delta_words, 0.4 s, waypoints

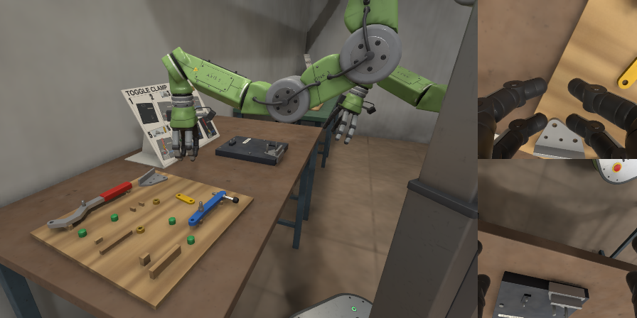R 369 280 930, -35 94 1, -2 0 -100, 126, tips 18 -74 147, 18 74 147, -18 74 147, -18 -74 147. L -151 290 718, 2 100 2, -7 2 -100, 17, tips 19 16 146, 18 -17 146, -18 -17 147, -18 16 147. Base. Camera 391, 0 39 92, 100 -1 0

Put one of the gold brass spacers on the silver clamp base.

R right 0 L left 72 down 15 near 108 tipnear 1 cw 23 tipleft 1 open 1t500500500i500499500m500500500r500500500 B500500500
